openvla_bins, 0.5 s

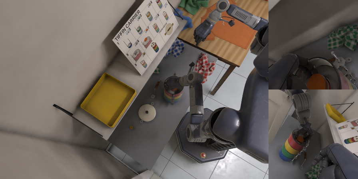R 409 -292 1241, 3 43 90, -76 60 -26, 24, tips 15 20 124, 15 74 125, 6 44 74, -10 40 66, -22 39 60. L 262 -27 1339, 13 34 93, 96 18 -20, 45, tips 15 -13 124, 24 -73 126, 6 -73 125, -10 -42 56, -22 -42 51. Base. Camera 1484, -13 -34 -93

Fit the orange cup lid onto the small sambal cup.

128 128 128 128 128 128 66 128 128 128 128 128 128 128 128 128 128 128 128 128 128 128 128 129 129 129 128 128 78 128 137 130 128 124 129 128 125 129 128 128 128 128 128 128 128 128 128
